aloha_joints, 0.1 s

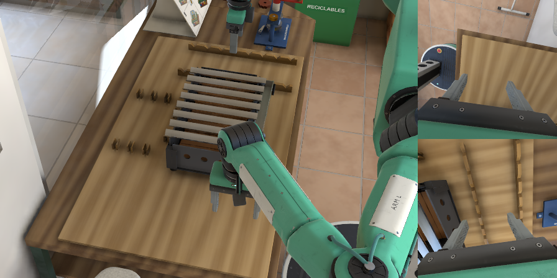R joints 98 49 -98 107 -86 86 -127, 566 -241 145, 0 0 -100, 7 -100 0, 80. L joints 122 81 -122 132 -86 87 -36, 402 373 142, -1 0 -100, 100 8 -1, 80. Torso joints 639. Base. Camera 252 1129 1121, 19 -68 -71, -96 -29 2
[2.123, 1.406, -2.123, 2.301, -1.509, 1.510, -0.621, 0.72, 1.710, 0.859, -1.712, 1.863, -1.497, 1.509, -2.219, 0.73, 0.639, 0.000, 0.000, 0.000]

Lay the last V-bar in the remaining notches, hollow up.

[2.123, 1.405, -2.124, 2.300, -1.509, 1.510, -0.622, 0.72, 1.702, 0.903, -1.713, 1.855, -1.510, 1.511, -2.270, 0.73, 0.639, 0.000, 0.000, 0.000]
